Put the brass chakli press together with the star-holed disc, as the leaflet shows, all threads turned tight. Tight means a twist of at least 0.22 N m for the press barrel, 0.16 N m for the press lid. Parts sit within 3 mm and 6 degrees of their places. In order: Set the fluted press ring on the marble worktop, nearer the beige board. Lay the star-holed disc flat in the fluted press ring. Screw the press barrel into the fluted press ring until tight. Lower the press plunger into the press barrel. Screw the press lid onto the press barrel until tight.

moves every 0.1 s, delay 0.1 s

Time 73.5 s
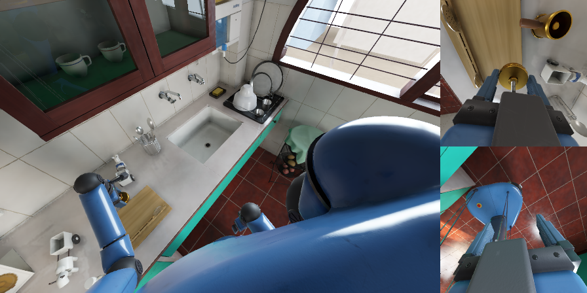C553 R530716290500600500587500549094e571637224 L381686312493599510433488573062e430649243

L468500496505452496500
L466501496506452496500
L464505496507452496500
L462507495507454496500
L465508495507461496500
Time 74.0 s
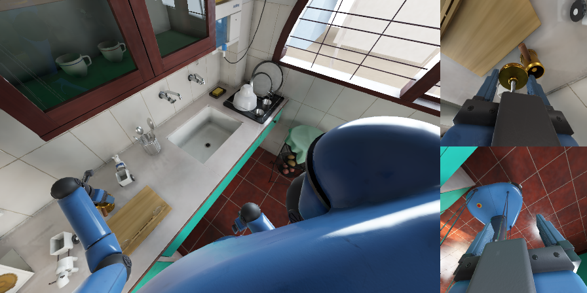C553 R530716289500600500587500549094e571637224 L363688310491599514401492489062e422646245

L472508497505471497500
L485505498503485499500
L496500499501495500500
hold
hold
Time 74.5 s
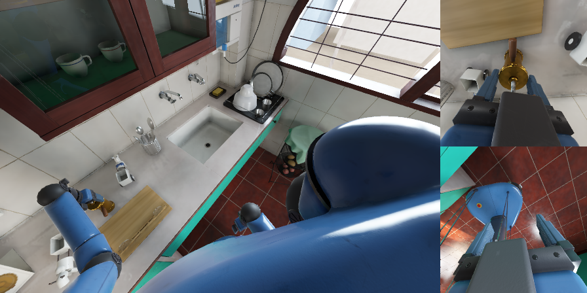C553 R530716289500600500587500549094e571637224 L351691308489598517416500446062e417644245

hold
hold
hold
L498502504502501501500
L496504508503501502500
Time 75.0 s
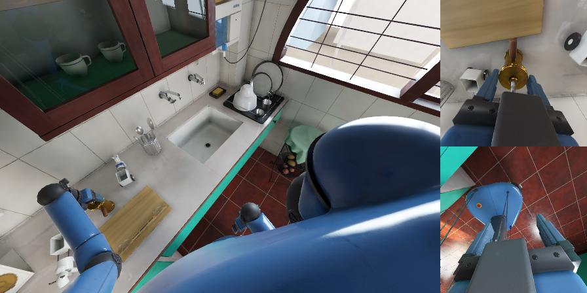C553 R530716289500600500587500549094e571637224 L351691308488598517416499446062e417644245

L497505505502500502500
L499504502
L499503502
L498500504
L497499505
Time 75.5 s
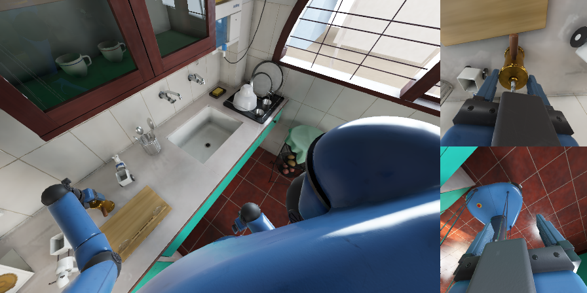C553 R530716290500600500587500549094e571637224 L349694311487597519416499446062e416644246

L497499504498500499500
L498500503495500497500
L499501503493500496500
L500501502492500495500
L500501501492500494500
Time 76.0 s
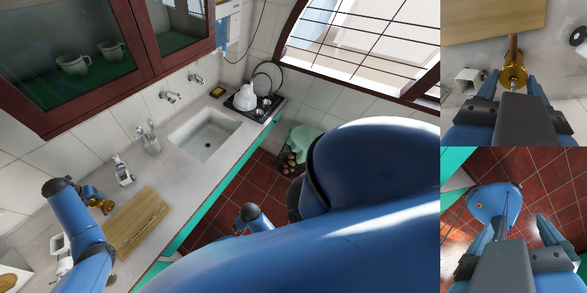C553 R530716290500600500587500549094e571637224 L348695313493599509415499447062e411638252

L500502500492500495500
L500502500493500496500
L501502499
L501501498499500499500
hold
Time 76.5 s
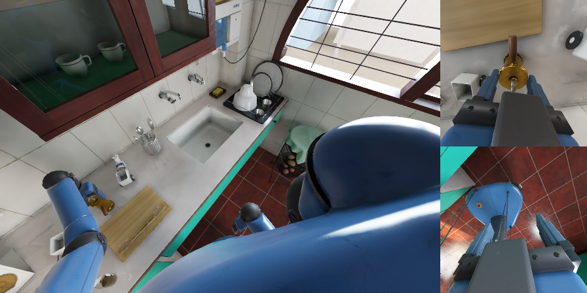C553 R530716289500600500587500549094e571637224 L348696312499600500415499447062e406634257

hold
hold
L500503499500525499500
L500504500500549499500
L499504500500557499500
L499504500500559499500
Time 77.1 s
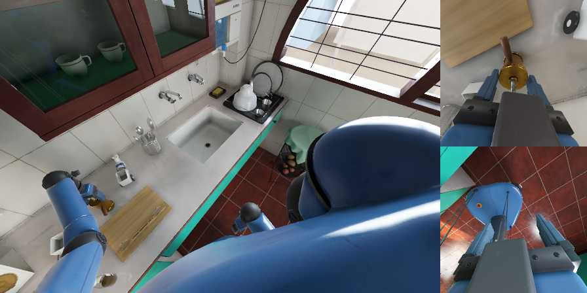C553 R530716290500600500587500549094e570637224 L347696313499600500402499480062e405633258

L499504500500559499500
L500504500499559499500
L500504500499558499500
L500504500499558499500
L500504500499559499500
